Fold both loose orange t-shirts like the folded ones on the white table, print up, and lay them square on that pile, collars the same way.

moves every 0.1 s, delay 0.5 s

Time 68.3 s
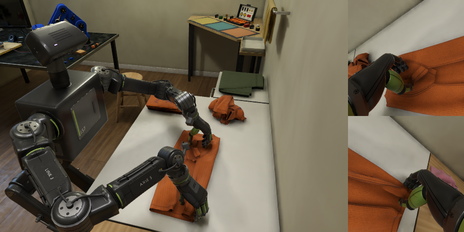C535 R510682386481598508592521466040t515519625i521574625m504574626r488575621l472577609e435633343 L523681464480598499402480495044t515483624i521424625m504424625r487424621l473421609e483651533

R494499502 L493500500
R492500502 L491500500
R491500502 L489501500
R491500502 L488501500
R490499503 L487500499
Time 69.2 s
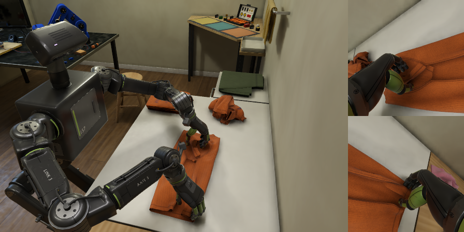C535 R507682386481598508592521466040t515519625i521574625m504574626r488575621l472577609e434634342 L520681464480598499402480495044t515483624i521424625m504424625r487424621l473421609e483652533

R488500504 L483499499500500500500e501494503
R489500504 L483499499500500499500e502491503
R489499504 L484499499e503489503
R490499504 L485499499e503490501
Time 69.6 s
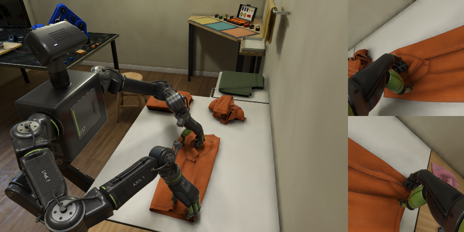C535 R503682388481598508592521466040t515519625i521574625m504574626r488575621l472577609e432634340 L513681463481598499402481495044t515483624i521424625m504424625r487424621l473421609e483650535

R491499504m500501500 L486499500500500500500e502493501
R492500503 L487499500500500499500e501495500
R492499502 L488499500e501495500
R493498502 L491497499500502499500e502493500
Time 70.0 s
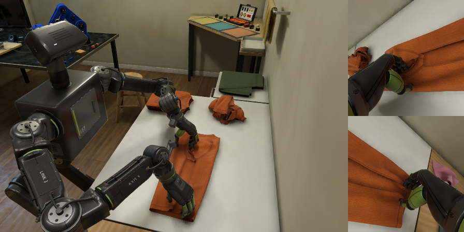C535 R499682389481598507592520466040t515519625i521574625m504574626r488575621l472577609e430634339 L507681463481598499402481495044t515483624i521424625m504424625r487424621l473421609e483648536

R495496502 L492496499500503499500e502492501
R496493501 L493493500500504499500e501494501
R496490501 L493490500500505498500e501493501
R496489502 L494488500500504498500e502491501
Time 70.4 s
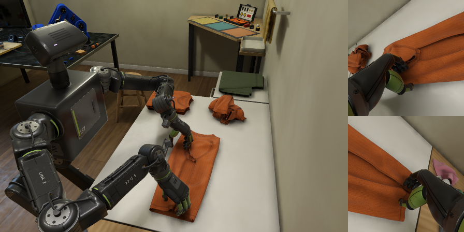C535 R495683390481598507592521466041t515519625i521574625m504574626r488575621l472577609e429635339 L501682462482598499402482495044t515483624i521424625m504424625r487424621l473421609e484645537

R497489501 L495488500500504499500e502489501
R498491500 L497490500500503500500e502489501
R499493500 L498493500500502500500e502489501
R499496501
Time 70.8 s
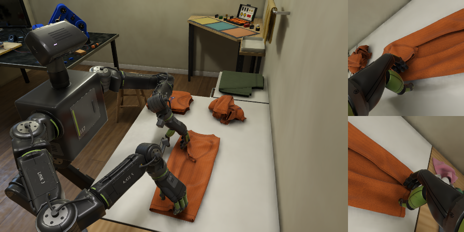C535 R493681391481598507592521466041t515519625i521574625m504575626r488575621l472577609e428634338 L498680462484599500401484499044t515483624i521424625m504424625r487424621l473421609e484642538

hold
hold
hold
hold
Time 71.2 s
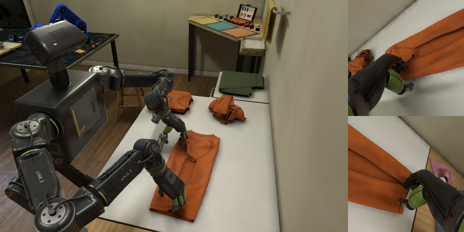C535 R492677391481598507592521466041t515519625i521574625m504575626r488575621l472577609e428632338 L496676462486599501401486505044t515483624i521424625m504424625r487424621l473421609e485638538

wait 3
R498498500500497499500 L502498499500503499500
R497497500500493498500 L505496497500507498500
R495497499500489497500 L507494495499511498500
R494497499500486497500i500501500r500501500e487496491 L508493493498513498500
R493497499501483496500 L510492490498515498500
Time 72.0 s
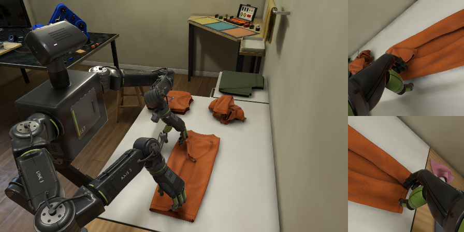C535 R492677391481598507592521466041t515519625i521574625m504575626r488575621l472577609e428632338 L496675462486599501401486505044t515483624i521424625m504424625r487424621l473421609e486636538

R493496499501482495500t500499500m500501500 L510492488498517497500
R492497499501481495500 L510492486498518497500
R492497499501481495500r500501500l501501500 L509493485498518497500
R493498499500481495500 L509494484498518497500
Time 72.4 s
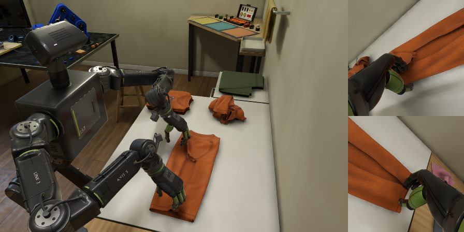C535 R490676391483598505596517480041t515519625i521574625m504575626r488575621l472577609e425631335 L499673460488599502403488520044t515483624i521424625m504424625r487424621l473421609e485635540

R494498499500481496500i500501500 L508495483498518497500
R494498500501481496500 L508495482498518497500
R494498500501481495500t500499500m500501500l500501500 L507496482498518497500
R494499499501481495500 L507497482498518497500e503498494
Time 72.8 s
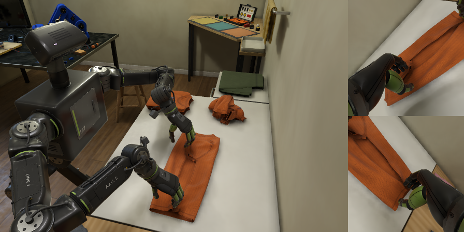C535 R488675390489599502599511505042t515518625i521575625m504576626r488576621l472577609e419631332 L504671455492600502409492541044t515483624i521424625m504424625r487424621l473421609e485634540

R494499500501481496500 L506498481498518497500
R495499500501483497500 L506499478498519498500
R496500500500484499500 L506500476499519500500
R496501500500484500500 L505500473500519500500
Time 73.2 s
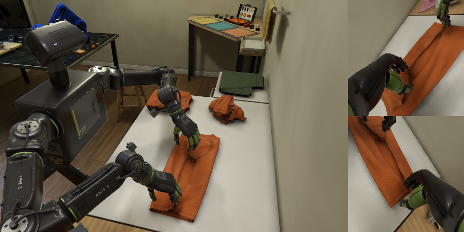C535 R486675390496600500593503536043t515518625i521576625m504576626r488576621l473578609e410631328 L508669446498600502426497567044t515483624i521424625m504424625r487424621l473421609e486634537

R496501500501484500500 L504500471499519500500
R496501500501485499500 L503501469499519500500
R496501500501485499500 L503501467499519500500
R496501501501484499500 L502501466499519499500
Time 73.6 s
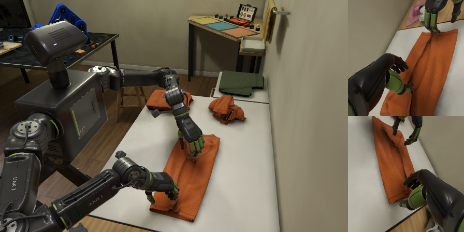C535 R484675390501600501583499556044t515517625i521576625m504577626r488576621l473579609e406632327 L511669438500600500444500583044t515483624i521424625m504424625r487424621l473421609e488634534

R496502501501484500500 L501501466499519499500
R497502501500484500500e505500501 L499501467500519500500
R498502501500485499500 L498502469500518500500
R499501501500488499500 L497503471499516499500
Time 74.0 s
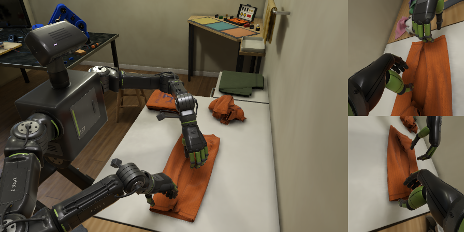C535 R483676390501600502567498574044t515517625i521576625m504577626r488576621l473579609e406632327 L512670425499600501470499595044t515483624i521424625m504424625r487424621l473421609e491635522

R499502501501492500500 L495504472499513499500
R499502501501495500500 L494505473500511500500e494497464
R499502501500497500500 L495507473500509500500e492496465
R499501502500497500500 L495510473500508499500e491495464
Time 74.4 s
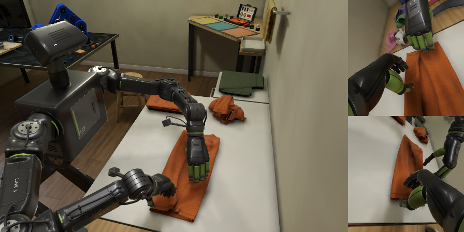C535 R482677389502600503546496589044t515517625i521576625m504577626r488576621l473579609e408633328 L513671408499600501501499600044t515483624i521424625m504424625r487424621l473421609e491635502

R499502502 L493512474500508499500e489495466
R500502502500498500500 L494511477500507499500e489493465
R500502502500498500500 L495510479500507500500e485492466
L496508484500505500500e486493472
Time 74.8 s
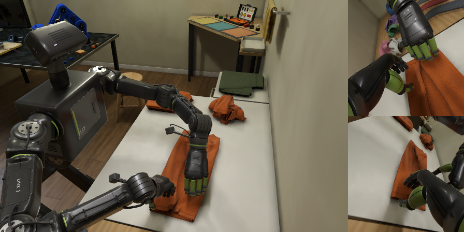C535 R482678389502600504537495593044t515517625i521576625m504577626r488576621l473579609e409634328 L511674395500600501519499598044t515483624i521424625m504424625r487424621l473421609e489635486

R499500501500499499500 L496505489500504499500
L498502496
hold
L499499502
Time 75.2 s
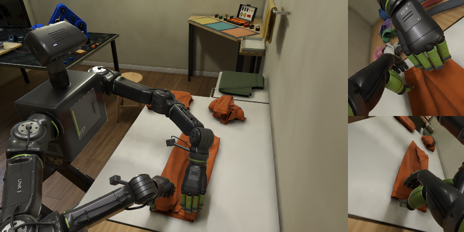C535 R482679390501600505534495594044t515517625i521576625m504577626r488576621l473579609e410635329 L509679385500600502530498595044t515483624i521424625m504424625r487424621l473421609e483632472

hold
hold
hold
hold
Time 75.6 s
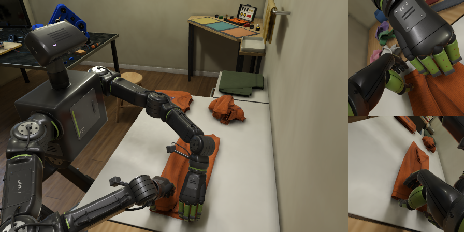C535 R482680390502600505533495594044t515517625i521576625m504577626r488576621l473579609e410635329 L508681382501600502533497594044t515483624i521424625m504424625r487424621l473421609e481631467

L498498502
hold
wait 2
R499502501 L500501501
R499504502 L500503501
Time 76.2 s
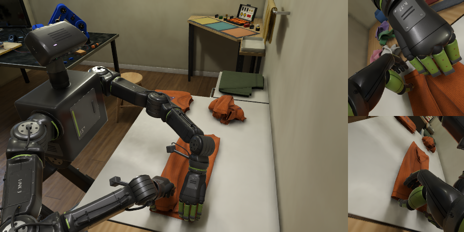C535 R482680390502600505533495594044t515517625i521576625m504577626r488576621l473579609e410635329 L508681382501600502533498594044t515483624i521424625m504424625r487424621l473421609e481631467

R500507501501500500500 L500506501
R500508501 L500508501501500500500
R499509501 L500509501
R499508502 L500508501
R499507502 L499507501
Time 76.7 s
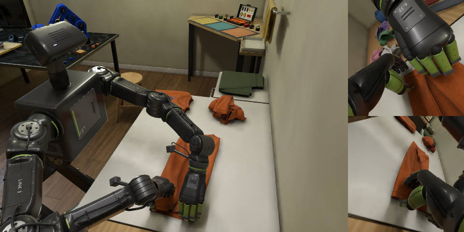C535 R482680390502600505533495594044t515517625i521576625m504577626r488576621l473579609e410635329 L508681382501600502533497594044t515483624i521424625m504424625r487424621l473421609e481631467

R499506501 L499505501500500499500
R499504501 L499503502
R499503501 L499502502
hold
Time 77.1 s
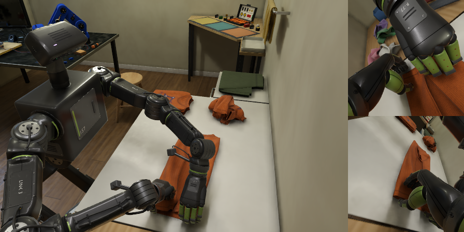C535 R482684390502600506533494594044t515517625i521576625m504577626r488576621l473579609e409637329 L508685381501600503533497594044t515483624i521424625m504424625r487424621l473421609e479633465

hold
hold
hold
Rt500502500m500499500r500496500l500495500 Lt501498500r500503500l500504500
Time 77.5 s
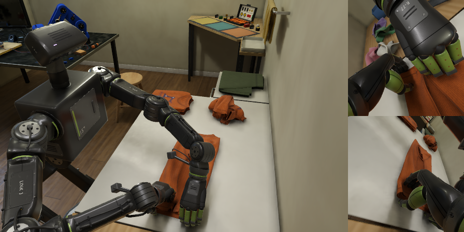C535 R482686390503600506533493594044t515517625i521576625m504577625r488576621l473579609e409638329 L508688381502600504533496594044t515483624i521424625m504424625r487424621l473421609e479634465

R499503502t501507499i500497500m500498500r500494500l500494500 L500502503t501493499i500502500m500502499r500505500l500506500
R500503503t501514498i500493499m500496499 L500502504t501487498i500506499m500504499r500505500
R500503504t502521496i500490499m500494499 L500501505t502479496i500510499m500505499
R500502503t502521495i499488498m500493499r500498500l500497500 L500501504t502478495i499511498m500506499r500502500l500501500
R500502503t501516495i499489498m500493499r500496500l500496500 L500501504t502482495i499509498m500506499r500503500l500503500
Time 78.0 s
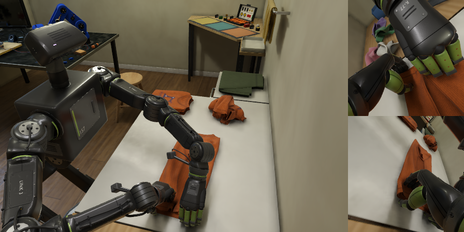C535 R482686390503600506533494594044t515517625i521576625m504576625r488576621l473579609e410638329 L508688381502600504533496594044t514483624i521424625m504424625r487424621l473421609e478634464

R499502503t500510497i500490498m500493499r500495500l500494500 L500500504t501488497i500507499m500506500r500505500l500505500
R499501503t500506498i500492498m500494499r500495500l500495500 L500499504i500505499m500505499r500505500l500505500
R500501503t501505499m500495500r500496500l500495500 L500499504t500494499i500505500m500505500r500505500l500505500
R500501503t501505499i500494499m500496500r500496500 L500499504t500494498i500506499m500505499r500504500l500504500
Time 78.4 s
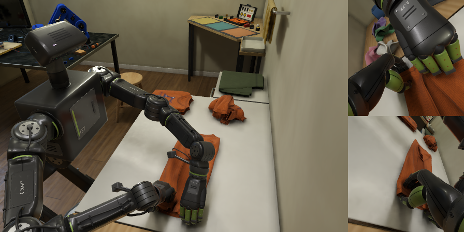C535 R482686391503600506533493594023t516533622i521570625m504572624r488570621l473573609e410638330 L509688383502600504533496594025t515469622i521431624m504428624r487429621l473427609e479634466

R500501503t501506498i500494499l500497500 L500499505t500493498i500507499r500504500l500504500
R500501503t501507498i500493499m500497500r500497500l500497500 L500500505t500493497i500507498m500504499r500503500l500503500
R500501504t501508497m500496499r500497500 L501500505t500492497i500507498r500503500l500503500
R500501504t501509497i499493498m500496500l500498500 L501500505i500508498m500504500
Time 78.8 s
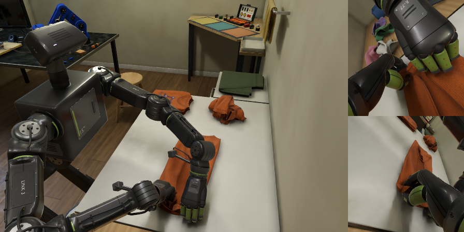C535 R483687392503600506533493594004t516543619i521561623m504564623r488565621l473567609e411639330 L509688384502600504533496594006t517457620i521438623m504435624r487434621l472432609e480635467

R500502505t501510497i499492498r500497500l500498500 L500500505t500492497r500502500l500502500
R500502504l500498500 L500500504t500491497
R499502504t501511496i500491497m500496499r500498500l500498500 L501500504i499509498m501504499r500502500l500502500
Ri500490497r500498500l500498500 Lt500490496
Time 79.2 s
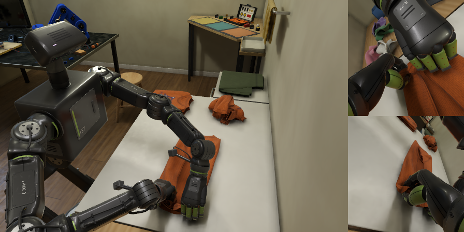C535 R483686393503600506533493594002t516543620i521559624m504561623r488561621l472562609e412639330 L510688385502600503533496594002t517456620i521439624m504439623r487439621l472437609e481635469

R499502502t501512496r500498500l500498500 Li499510497m500504499r500502500l500502500
Rm501496499 L500500502t501489496i500510497m500504499
Ri500490496r500498500
R499500502t501513495i500489496m500495499r500498500l500499500 L500498502i500511497m500504499r500501500l500501500
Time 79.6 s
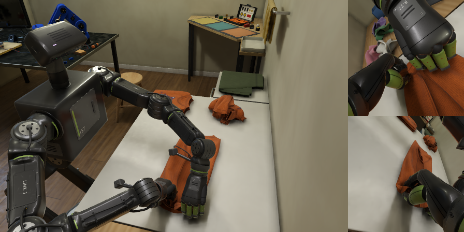C535 R483686394503600506533493594002t516543621i520560625m504560624r488558622l472560609e412639331 L510688386501600503533496594002t517456620i521439624m504440624r487441621l472439609e482635470

R499497502m500495498 L500495502t500488495m500505498r500502500
R499494503i499488496l500499500 L500492503i499512496l500501500
R499490503m500495498r500498500l500499500 L500489503t500487495m500505498l500501500
R500485504 L499485504
R501482505t501514494m500494498l500499500 L500482505l500501500
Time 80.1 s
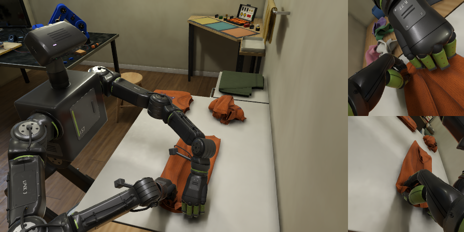C535 R484686394503600506534493594001t516543621i521560625m504559624r488557622l472558609e413639331 L510688386501600503533496594001t517456621i521439625m504440625r487443621l472441609e482635471

R502481508i500487496 L501481508i500513496m501505498r500501500e505489506
R502482510 L502481510e506485508
R503482511r500499499 L502482511t500487494l500501500e506486510
R502485510t501515494i499487495r500498499l500499500 L502485511t500486494m500506498r500501500e505489509
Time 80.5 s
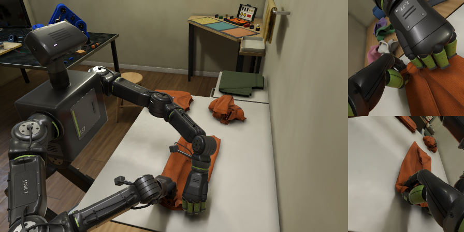C535 R484684395502600506533494594001t516543622i521560625m504559625r488555622l472557609e413638331 L510685387501600504533496594000t517456621i521439625m504442624r487445621l472442609e483634472

R501491507m501494498 L501491508
R500496504
Rt501516493l501499500 Li499513495l500501500
Ri499486495m500493497
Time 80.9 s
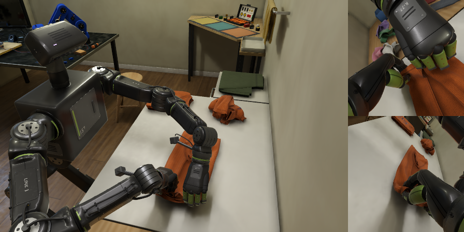C535 R485676398502600506533494594001t516543622i522559626m504558625r488555622l472556609e416636331 L511677390502600504533496594000t517456622i522440626m504442624r487446621l472443609e485629475

L499498502
R501496505 L500495505
R502491510r500499500e508494503 L502491509
R505487515 L505487514
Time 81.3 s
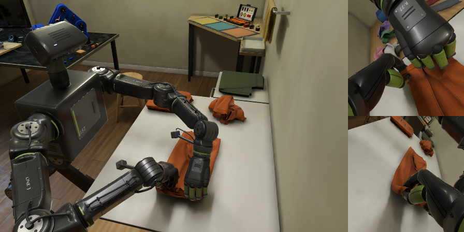C535 R485673400502600506533494594001t516543622i521559626m504558625r487554622l472555609e418635332 L512674392501600503533496594000t517456622i522440626m504442625r487446621l472444609e487627479

R506484520 L506484517
R508482524r500499500 L507483521
R509482526 L508482524
R509483528 L509482526
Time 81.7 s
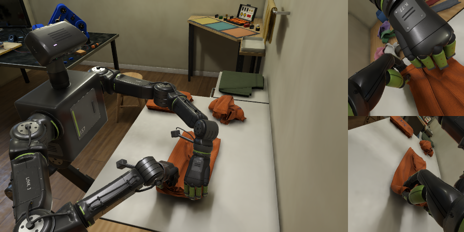C535 R486672401502600506533494594001t516543622i521559626m504558625r487553622l473554609e418635332 L512673393502600504533496594000t517456622i522440626m504442625r487446621l472445609e487626479

R508484529 L508484527
R509484529 L509485528501500500500e503491519
R509485530501500499500 L509485529e503489520
R509486531 L509485531501500500500e503492520
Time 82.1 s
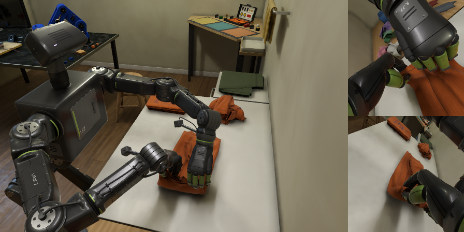C535 R489665411502600506533494594000t516543622i521559626m504558625r487553622l473554609e427631337 L516666402502600503533496594000t517456622i522440626m504442625r487446621l472445609e490623488

R509487532501500499500 L509488532502500500500
R509489532501500499500 L509489532
R510491532502500499500e519493522 L509490532502500499500
R509495531 L509495532
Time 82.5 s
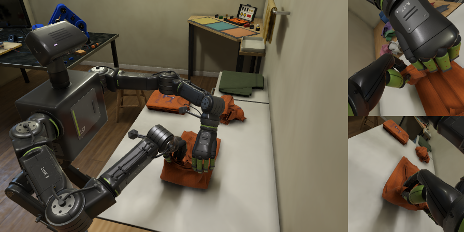C535 R493659422502600506533494594000t516543622i521559626m504558625r487553622l473554609e435629342 L520660412502600504533496594000t517456622i522440626m504442625r487446621l472445609e492621495

R509499531502500499500 L509499531
R509504531 L509504531502500500500
R509505531502500499500 L509505531
R508507530 L509507530
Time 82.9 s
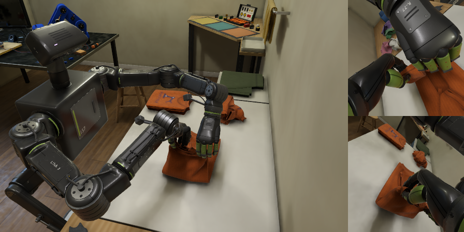C535 R498654437503600508533492594000t516543622i521559626m504558625r487553622l473554609e446625353 L525655427502600506533493594000t517456622i522440626m504443625r487446621l472445609e493618506

R508509529502500499500 L509509530502500500500
R508510529e511504523 L508510529502500499500
R508511528502500499500e510503523 L508510528502500499500e496501515
R508512527 L507512527
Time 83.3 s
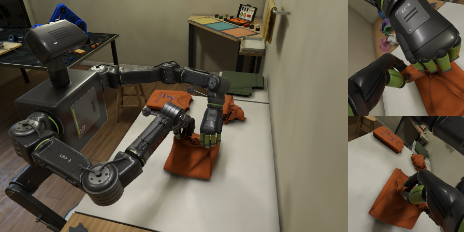C535 R502655449503600509533490594000t516543622i521559626m504558625r487553622l473554609e451625360 L529656439503600508533491594000t517456622i522440626m504443625r487446621l472445609e493618513

R507514526502501499500 L507513526502500499500
R506517525502501499500 L507518525
R506518524502500498500 L507518524502500499500
R506518522502500498500 L506518522502500499500
